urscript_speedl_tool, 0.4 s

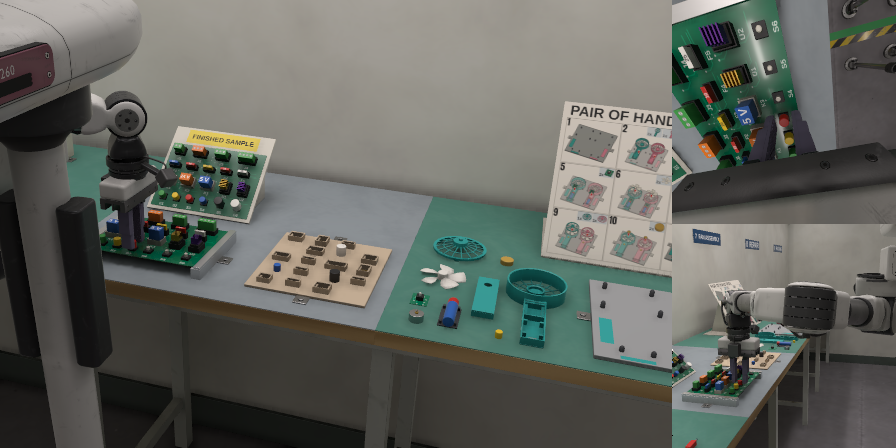R -329 583 1183, 0 100 0, -28 0 -96, 22. Camera 1427, 2 41 91, 100 -5 0

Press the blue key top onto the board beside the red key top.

speedl(in_tool([0.008, -0.001, -0.029, 0.00, 0.00, 0.00]), a=5)
rq_move(205)
